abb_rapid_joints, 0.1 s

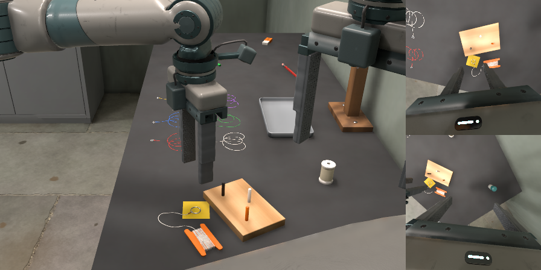R joints 92 33 -71 82 -92 110 -132, 683 -235 249, 0 0 -100, 0 -100 0, 128. L joints 83 14 -80 77 81 -96 41, 686 33 102, 0 0 -100, -34 -94 0, 60. Torso joints 619. Camera 240 -421 531, 62 61 -50, 70 -71 0
T_ROB_R: MoveAbsJ [91.7,33.5,-70.7,82.1,-91.5,110.1,-131.5], vmax, fine, tool0;
T_ROB_R: g_MoveTo 128.0;
T_ROB_L: MoveAbsJ [83.1,14.2,-79.8,76.7,81.1,-96.2,41.3], vmax, fine, tool0;
T_ROB_L: g_MoveTo 60.1;
Set_torso [619.3];

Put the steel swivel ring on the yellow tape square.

Stop;
